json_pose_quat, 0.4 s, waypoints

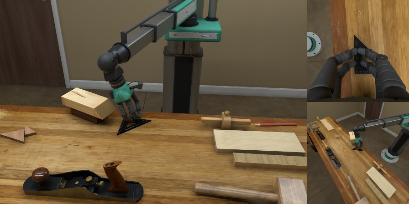R 943 -208 25, 3 38 -92, 100 -6 0, 0, tips 18 -7 146, 18 6 146, -18 14 147, -18 -12 147. Camera 1891 -57 685, -85 -7 -53, -8 100 0
{"arm": {"position": [0.943, -0.208, 0.025], "rotation": [0.133, -0.713, -0.674, -0.144], "gripper": 0.000, "thumb": [0.018, -0.007, 0.146], "index": [0.018, 0.006, 0.146], "middle": [-0.018, 0.014, 0.147], "ring": [-0.018, -0.012, 0.147]}}

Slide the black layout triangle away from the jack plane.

{"arm": {"position": [0.906, -0.192, 0.025], "rotation": [0.148, -0.632, -0.750, -0.127], "thumb": [0.018, -0.004, 0.145], "index": [0.018, 0.003, 0.144], "middle": [-0.018, 0.005, 0.144], "ring": [-0.018, -0.005, 0.144]}}
